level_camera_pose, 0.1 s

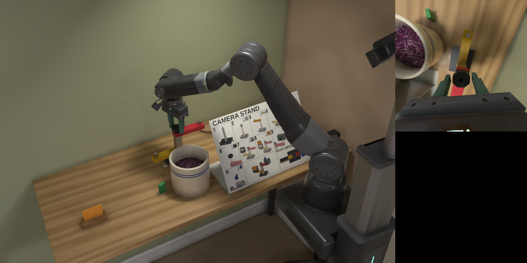R -138 1016 1403, 0 100 0, -70 0 71, 50. Base. Camera 1191, -3 60 80, 100 5 0
R466754601500600500430500571050 B500500500

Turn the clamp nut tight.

R466754601500600500406500533050
